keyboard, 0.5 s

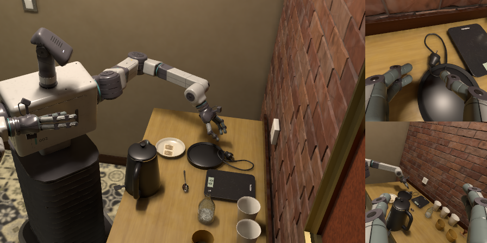R -332 783 1049, 88 7 47, 45 -42 -78, 126, tips 0 -75 146, 12 74 147, -12 74 147. L 241 1184 1501, 56 75 -34, -46 -5 -88, 50, tips 0 34 145, 12 -33 147, -12 -33 146. Camera 1286, 3 60 80, 100 -5 0

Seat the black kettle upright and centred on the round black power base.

L> d8 f13 s7 e21 l4
